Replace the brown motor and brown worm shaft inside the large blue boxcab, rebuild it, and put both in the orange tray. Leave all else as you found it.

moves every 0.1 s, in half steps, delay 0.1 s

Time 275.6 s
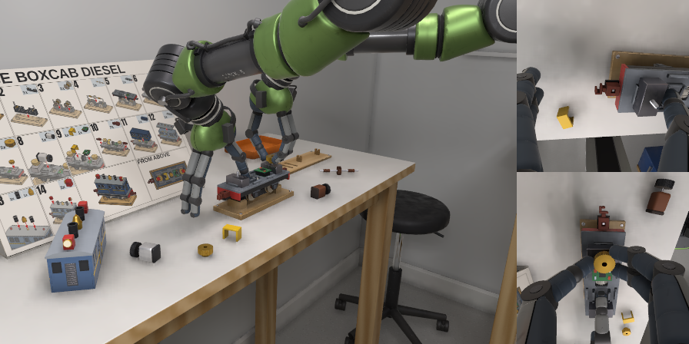C519 R504567472504600497585496448016t500483645i512516646m488516647e599496442 L481576442508599511562486577126t500576645i512426647m488426646e528492371

R502500504500598500500t500503499i500497499m500498500
R502500502500624500500
R504500502502638500500i500498499
R504500502502642500500t500502499m500497499
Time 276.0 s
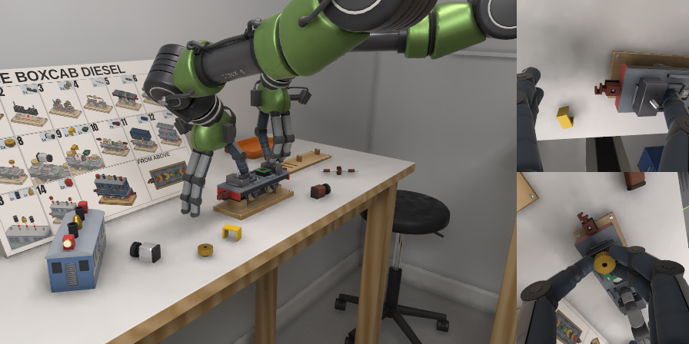C519 R505568473502600495539495408016t500483645i512515646m488517647e595495441 L481576442508599511562486577126t500576645i512426647m488426646e528492371

R504500500502642500500 Lt500487505
R506500500500642500500
R506498500500642500500t500505499i500496499m500494499
R504498500500642498500t500507498i500494498m500493498
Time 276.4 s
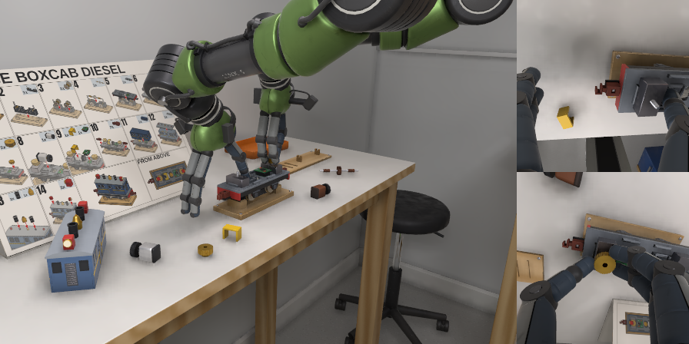C519 R505568472497600496465495407016t500483645i512515646m488517647e583490443 L481576442508599511562486577126t500576645i512426647m488426646e528492371

R504500498498642498500t500508497i500493498m500491497
R504500498498642498500t500506498i500494498m500493498
R502500498498642500500t500504498i500495498m500494498 Lt500486505
R502500498498644500500t500503499i500496499m500495499
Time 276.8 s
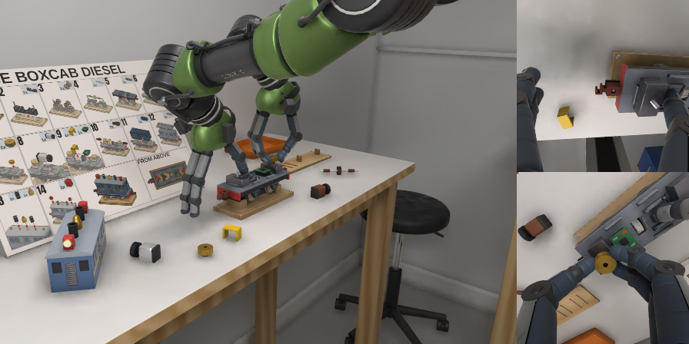C519 R505568472495600500403495478015t500484645i512515646m488517647e571482447 L481576442508599511562486577126t500576645i512426647m488426646e528492371

R502500498496644500500t500502499
R502500498496644500500t500504499i500495499m500494498
R502500498496642500500i500494498 Lt500485505
R502500496496642502500
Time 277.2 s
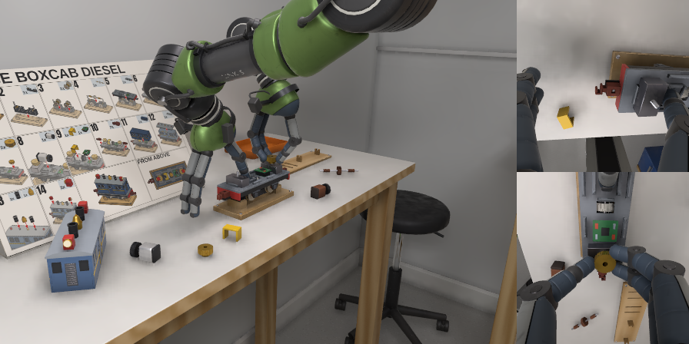C519 R505568472496600504421494561015t500483645i512515646m488516647e569480453 L481576442508599511562486577126t500576645i512425647m488426646e528492371

R500500496496644502500i500495498
R500500498496644502500m500495498
R500500498498644502500i500496499
R498500500498644502500 Lt500486505
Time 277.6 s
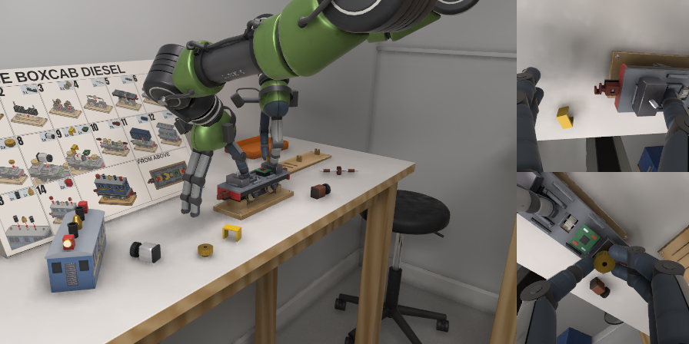C519 R505568471500600505495495600015t500483645i512515646m488516647e579486454 L481576442508599511562486577126t500575645i512426647m488426646e528492371

R496498500498644504500m500496499
R496498500498644504500
R496500500500644504500
R496500502500642504500
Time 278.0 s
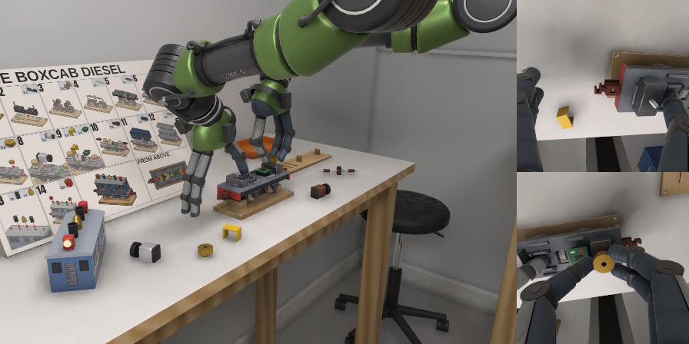C519 R505568472505600503574494567015t500482645i512515646m488515647e592493449 L481576442508599511562486577126t500575645i512426647m488426646e528492371

R498500502500626504500i500498499m500497499
R500500502500604506500t500504498
R500500500502566506500t500504499
R500500500502532504500
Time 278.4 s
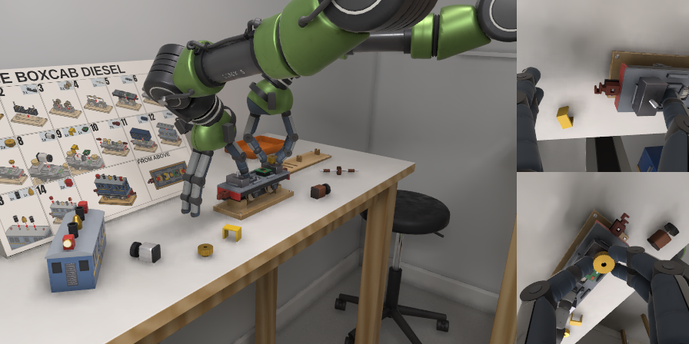C519 R505568472506600500600495506015t500482645i512514646m488515647e599496444 L481576442508599511562486577126t500575645i512426647m488426646e528492371

Rt500507498i500496499m500495499
hold
Rt500505498i500497499m500496499
Rt500503499i500498499m500497499
R502500500500502500500t500501500i500499500m500499500
R500500500500498500500t500499500i500501500m500501500
R498498498500470500500t500498500i500502500m500502500
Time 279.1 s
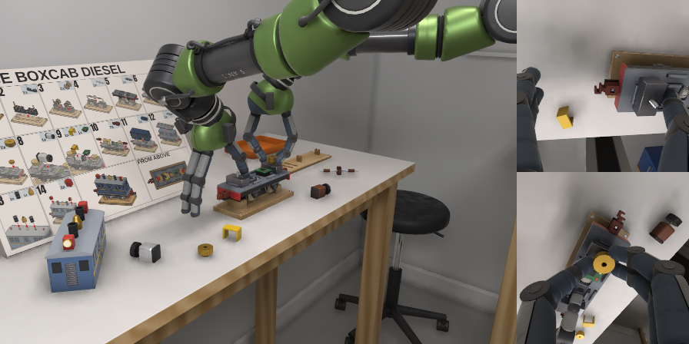C519 R505568472504600500600496492016t500482645i512515646m488516647e600497443 L481576442508599511562486577126t500575645i512426647m488426646e528492371

R496496496500434500500t500497500i500504500m500504500
R496496496500398500500t500496500i500505500m500505500
R498496496500376500500t500496500i500505500m500505500
R500498498500364500500
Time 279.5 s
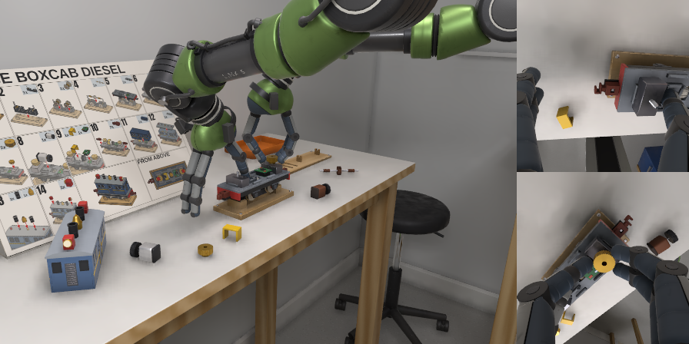C519 R504568472504600501599495516021t500480645i512518646m488518647e598496445 L481576442508599511562486577126t500575645i512426647m488426646e528492371

R502498498500358500500
R504498498498356500500
R504498496498358500500
R504498498498358500500
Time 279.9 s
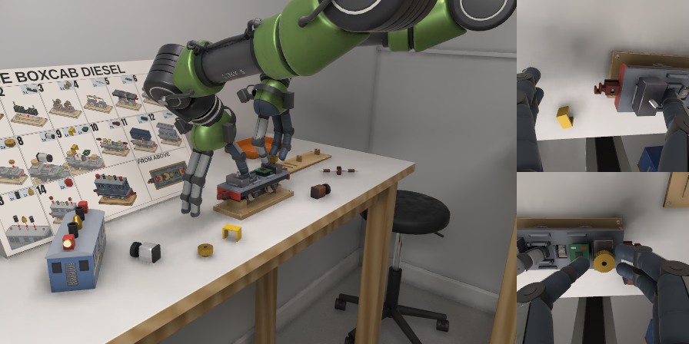C519 R505568471502600505545495589028t500476645i512522646m488522647e588491451 L481576442508599511562486577126t500575645i512426647m488426646e528492371

R504498500500358500500
R504498500500358498500i500501500
R504498500500358498500
R502498500500358498500
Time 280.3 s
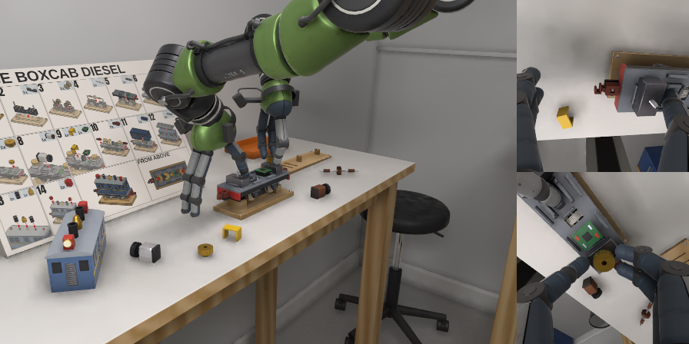C519 R505568472497600505470495595028t500476645i512522646m488522647e576484454 L481576442508599511562486577126t500575645i512426647m488426646e528492371

R502498502500358498500
R502498502502358498500
R502498502502358498500
R500498502502358500500
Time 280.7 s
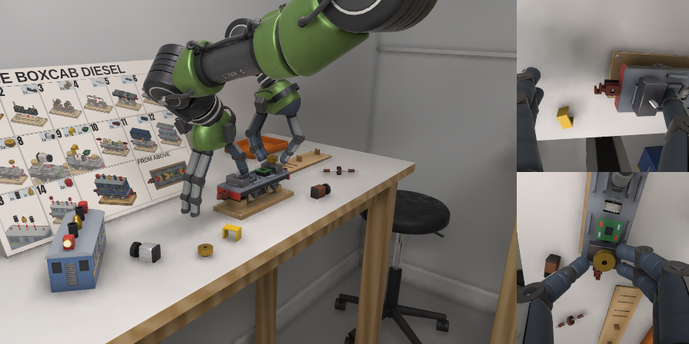C519 R505568472495600501404495527029t500476645i512523646m488522647e568479452 L481576442508599511562486577126t500575645i512425647m488426646e528492371

R500498502502358500500
R502500502502358500500
R500498502502358500500
R500500502502358500500
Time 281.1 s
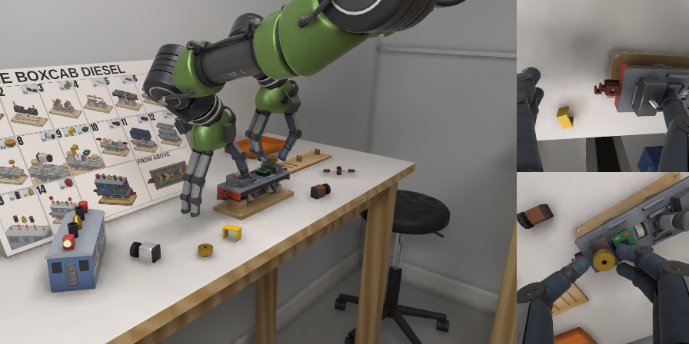C519 R505567472495600497418494444029t500476645i512523646m488522647e574484446 L481576442508599511562486577126t500575645i512426647m488426646e528492371

R498500502502358500500
R498500500502358500500
R496498500502358500500
R498498500502360500500
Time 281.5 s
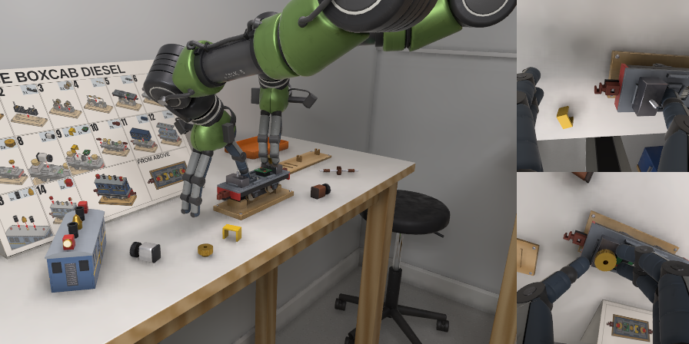C519 R505567473499600495491495401029t500476645i512523646m488522647e586492442 L481576442508599511562486577126t500575645i512426647m488426646e528492371

R498500500502362502500
R500502498500376502500
R502502496500398502500
R502500498500436502500
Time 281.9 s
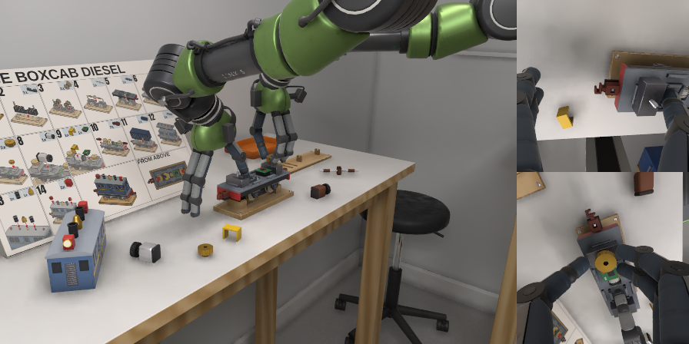C519 R504567473504600496562495421029t500476645i512523646m488522647e597496441 L481576442508599511562486577126t500575645i512426647m488426646e528492371

hold
R500500500500492502500
R500500498
hold
